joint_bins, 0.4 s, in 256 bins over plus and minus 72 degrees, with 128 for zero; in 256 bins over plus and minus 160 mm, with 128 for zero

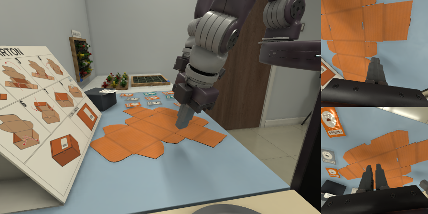R joints -6 31 27 106 -2 -1 -17, 467 -146 99, 29 3 -96, -40 91 -9, 12. L joints -9 42 30 81 50 20 -13, 518 54 70, 18 -30 -94, -38 86 -35, 0. Torso joints 710. Base. Camera 640 441 258, -16 -93 -34, -99 17 -2

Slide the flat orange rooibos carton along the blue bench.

133 152 123 111 132 112 101 0 120 135 145 101 170 126 114 0 127 128 128 128
